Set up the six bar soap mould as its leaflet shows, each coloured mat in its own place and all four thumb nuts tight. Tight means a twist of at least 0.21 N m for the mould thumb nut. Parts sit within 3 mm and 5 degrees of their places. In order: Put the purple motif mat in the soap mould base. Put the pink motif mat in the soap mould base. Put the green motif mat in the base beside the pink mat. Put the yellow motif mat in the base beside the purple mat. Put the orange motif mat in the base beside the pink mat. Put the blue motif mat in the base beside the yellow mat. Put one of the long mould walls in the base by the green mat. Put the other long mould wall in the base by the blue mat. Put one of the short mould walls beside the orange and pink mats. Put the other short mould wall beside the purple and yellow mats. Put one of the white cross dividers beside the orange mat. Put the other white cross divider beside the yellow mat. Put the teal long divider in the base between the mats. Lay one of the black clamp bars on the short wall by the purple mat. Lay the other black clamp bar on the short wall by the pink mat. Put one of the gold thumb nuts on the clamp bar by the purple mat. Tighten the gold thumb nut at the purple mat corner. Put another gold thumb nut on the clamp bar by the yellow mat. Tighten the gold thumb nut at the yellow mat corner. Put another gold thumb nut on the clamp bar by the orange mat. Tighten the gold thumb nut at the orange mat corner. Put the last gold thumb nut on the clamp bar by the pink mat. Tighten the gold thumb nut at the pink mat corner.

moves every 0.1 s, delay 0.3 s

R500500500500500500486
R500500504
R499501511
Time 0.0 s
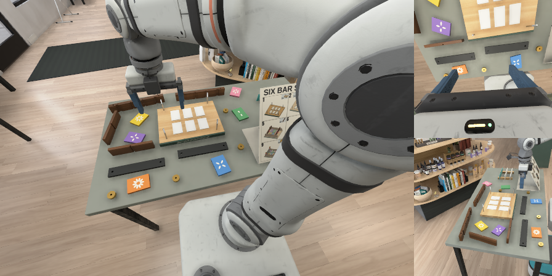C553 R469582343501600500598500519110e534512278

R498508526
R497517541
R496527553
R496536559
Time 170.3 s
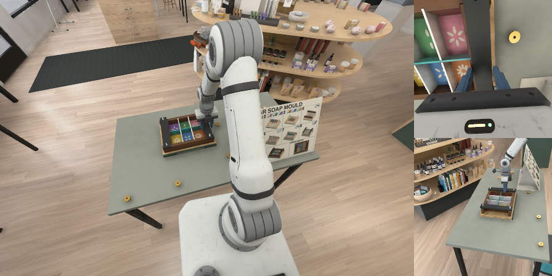C553 R502668398501600500596499527043e517537341

R500493500
R501487500500499500504
R503483500500497500500
R506485501500494500500
R513490506500485500497
R520496510499476500500
R525500517499468500500
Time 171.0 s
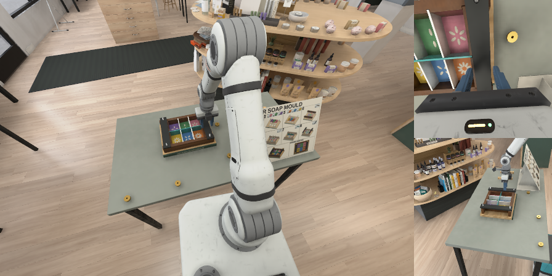C553 R503664398501600500596499529047e518535339

R527501523500462500500
R524503528500460500500
R519506530500461500500
R512514527500467499500
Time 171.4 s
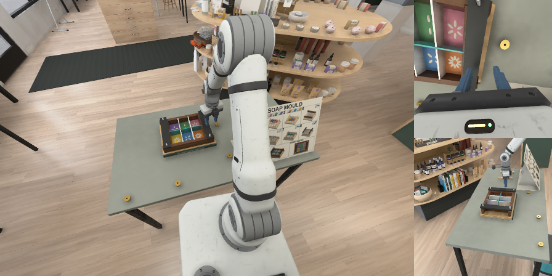C553 R510662403500600499583500556044e522535340

R507521521500475499500
R503521513500486500500
R501515506501494500500
R500507501501498500500
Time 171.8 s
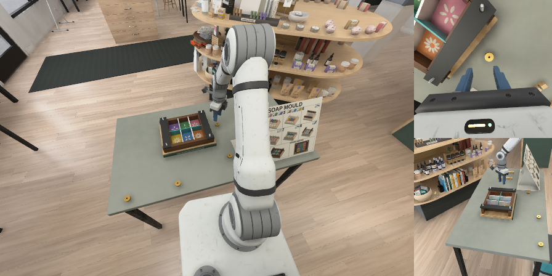C553 R518665414500600499542501591044e526542347

hold
R500500500
hold
R500500500
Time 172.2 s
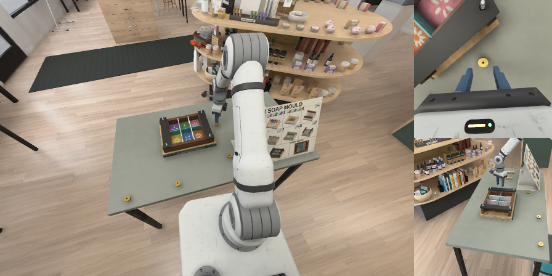C553 R519671418500600499529501596044e526547352

R500503500
R500507500
R500514500
R500520500
R500524500
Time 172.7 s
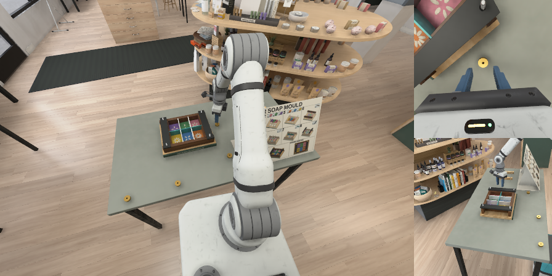C553 R519672418500600499529501596044e526547353

R500523500
R500517500
R500511500
R500505500
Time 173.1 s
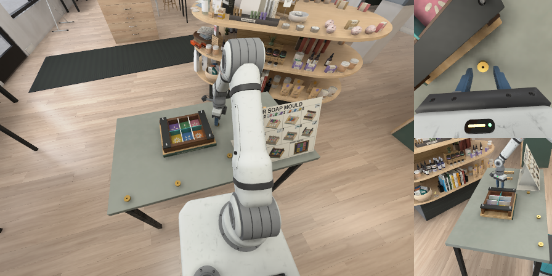C553 R519679418500600499529501596044e526551356

hold
hold
R500500500500500500460
R500500500500500500460
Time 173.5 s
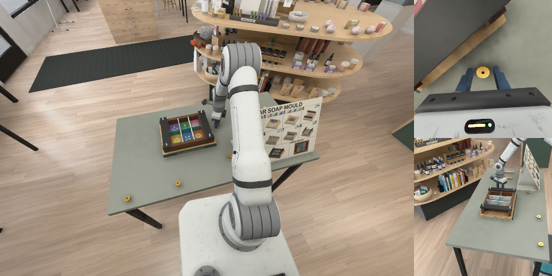C553 R519684418500600499529501596044e525555358

R500500500500500500460
R500499500500500500463
hold
hold
hold
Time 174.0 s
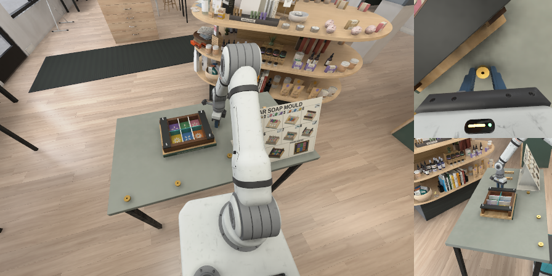C553 R519685418500600499529501596028e525555358

hold
R500493500
R500485500
R500472499
R499463499500499500500
R493458499500494500500
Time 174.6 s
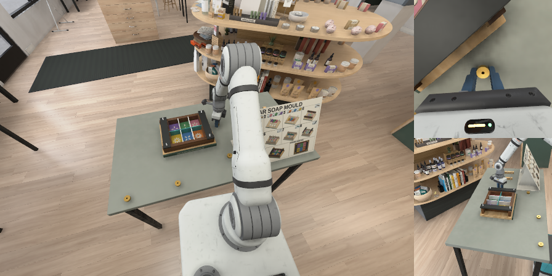C553 R519684418500600499529501596027e525554358

R485458499500488500500
R473462498500479500500
R463468497500470500500
R455480497499464500500
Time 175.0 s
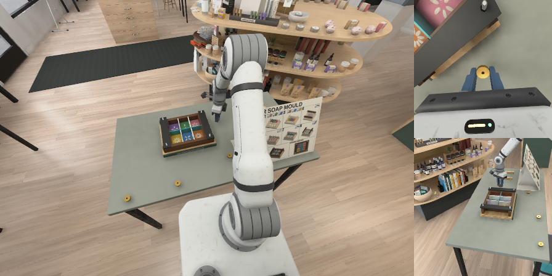C553 R518670418500600500526500596027e525546352

R451490497499461500500
R449498497500460500500
R449499497500460500500
R449499497500460500500
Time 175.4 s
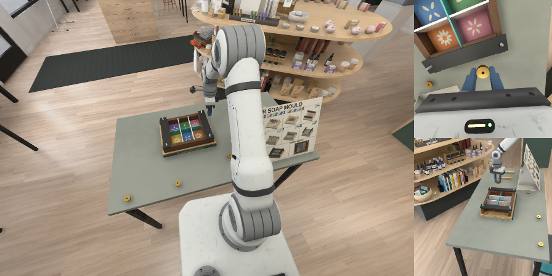C553 R504657417500600500487500599027e519541346

R450500496500459501500
R450501496500459501500
R450500497500460501500
R449500497500460500500
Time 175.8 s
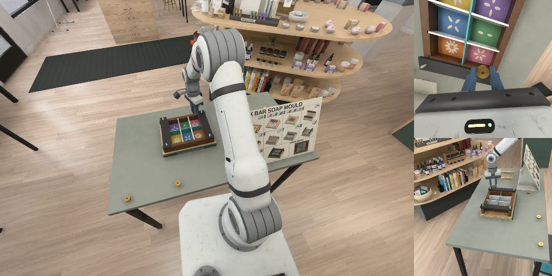C553 R483656415501600499435501576027e509543345

R450499497500460500500
R451499496500460500500
R453500497500462501500
R461501497500469501500
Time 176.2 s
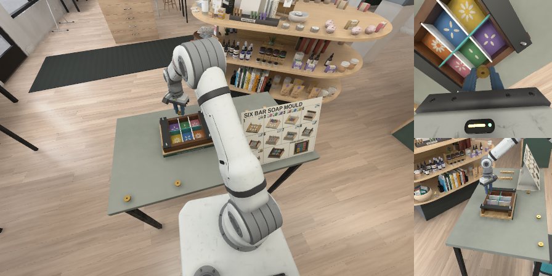C553 R465657414501600499406501535027e499548345

R471502498500477501500
R483504499500486501500
R493507499500493500500
R498506500
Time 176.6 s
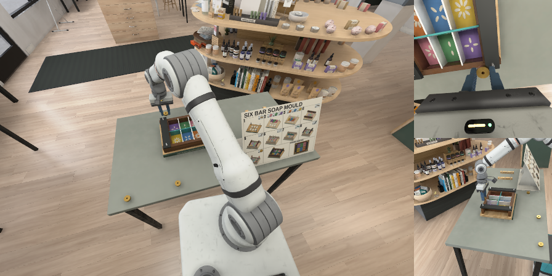C553 R445657413501600499402501480027e489554345

hold
hold
hold
hold
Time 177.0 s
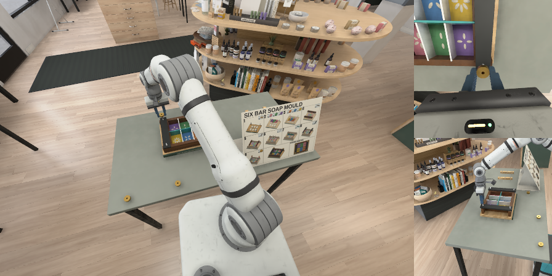C553 R439659412501600499407500463027e486557345

R500500499
R500502499
R500504500
R500506500
R500506500
R500506500
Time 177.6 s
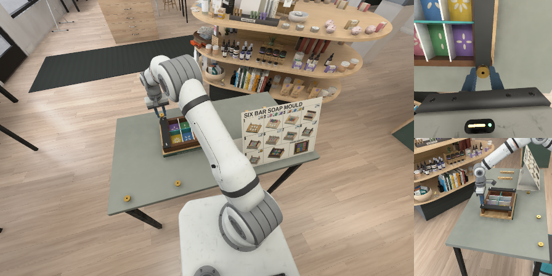C553 R439660412501600499407500463027e486557345

R500505500
R501505500
R501505499
R500504499
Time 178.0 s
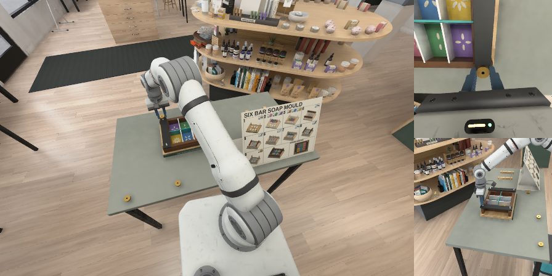C553 R439663412501600499407500463027e485559346

R500502500
hold
hold
R501500500500509500500
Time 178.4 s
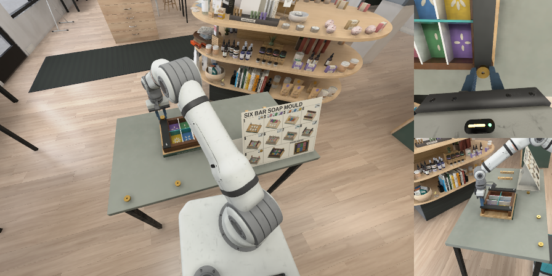C553 R439665412501600500407500463027e485559346

R501501500500527500500
R501502500500542500500
R501503500500548500500
R501503500500549500500
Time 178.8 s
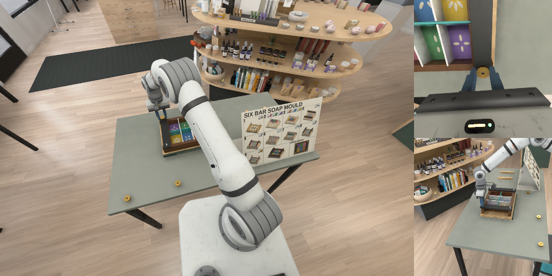C553 R439665412500600499404500472027e485560346

R501503500500549500500
R501502500500549500500
R501502500500549500500
R501502500500549500500
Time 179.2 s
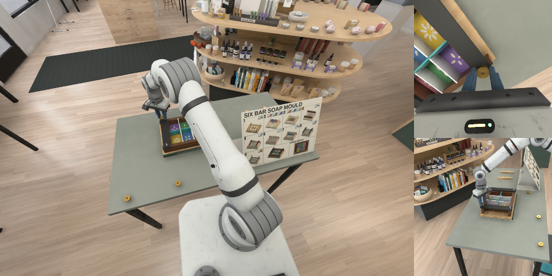C553 R439665412500600500404500529027e485560347

R501502500500549500500
R501502500500548500500
R501502500500548500500
R501502500500549500500
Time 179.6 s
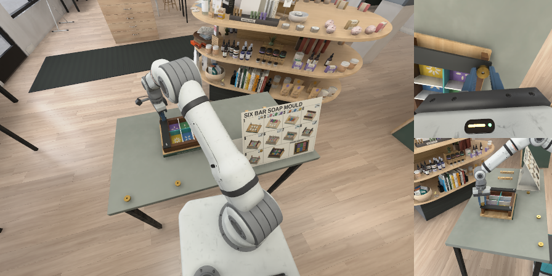C553 R439665412500600500453500588026e485559346

R501502500500549500500
R501502500500549500500
R501502500500549500500
R501502500500549500500
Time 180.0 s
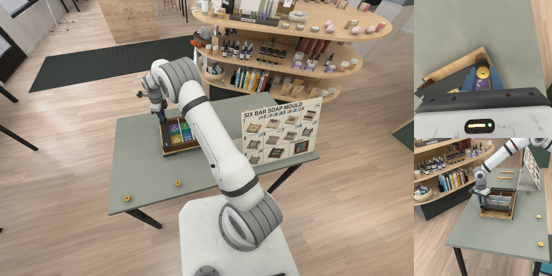C553 R439665412500600500519500598026e485559346

R500502500500549500500
R500502500500549500500
R500502500500549500504
R500502500500549500500
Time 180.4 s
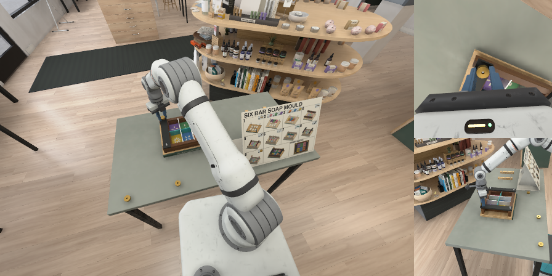C553 R439665412500600500578500563026e485559346

R500502500500549500500
R501503500500549500500
R501503500500549500500
R501502500500549500500
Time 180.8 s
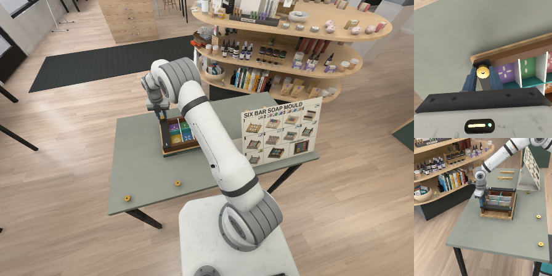C553 R439665412501600500600499499025e485560346

R501503500500549500500
R501503500500548500500
R501502500500548500500
R501502500500549500500
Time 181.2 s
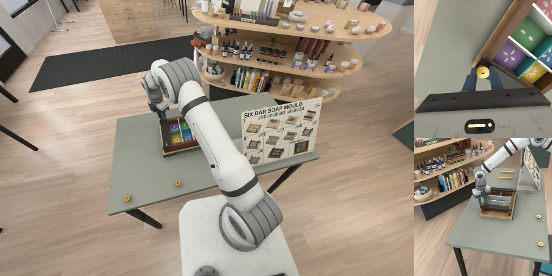C553 R438665412501600500576499435025e485560346

R501503500500549500500
R501503500500549500500
R501503500500549500500
R501503500500549500500
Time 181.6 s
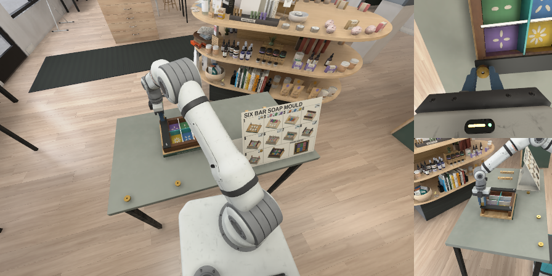C553 R438665412501600500517499402025e485560347

R501503499500548500500
R501503499500533500500
R501503499500515500500
hold
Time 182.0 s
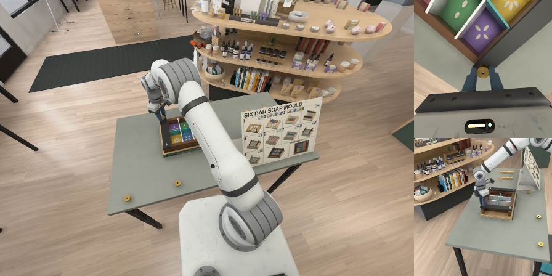C553 R438665412501600499451500413025e485560347

hold
R501501500500475500515
R501502499500450500509
R501502499500437500500
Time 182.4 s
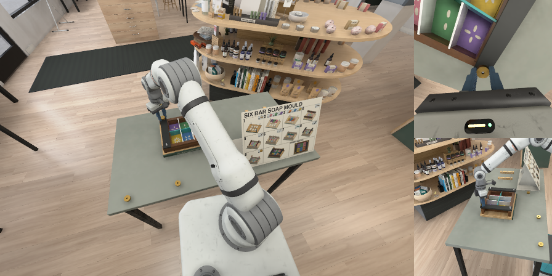C553 R438665412500600500433500426025e485560347

R500501499500437500500
R500500500500437500500
R500500500500437500500
R500499500500437500500
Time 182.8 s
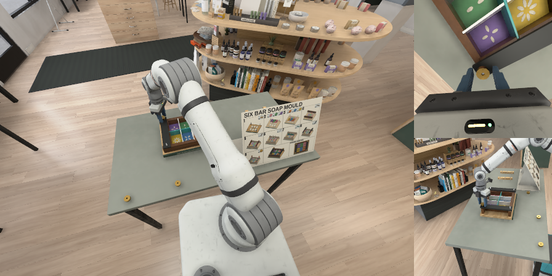C553 R439666412500600499494499400036e485560347

R500499500500437500500
R500499500500437500500
R500500500500438500500
R500500500500438500500
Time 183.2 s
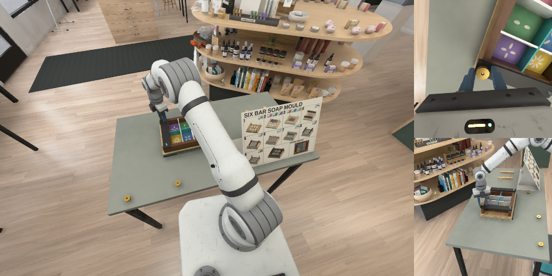C553 R439665412500600499574499433034e485560347

R500500500500437500500
R500499500500437500500
R500499500500437500500
R500499500500437500500
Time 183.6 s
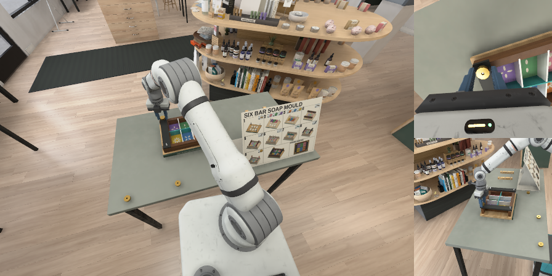C553 R439665412500600499599500516034e485560347

R500500499500437500500
R501500499501437500500
R500500500501437500500
R500499500500437500500
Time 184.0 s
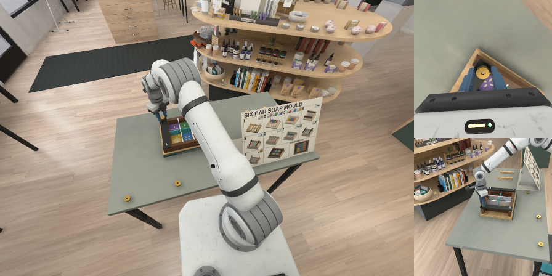C553 R439665412500600499549501587034e485560347

R500499500500438499500
R500499500500438500500
R500499500500437500500
R500500500500437500500
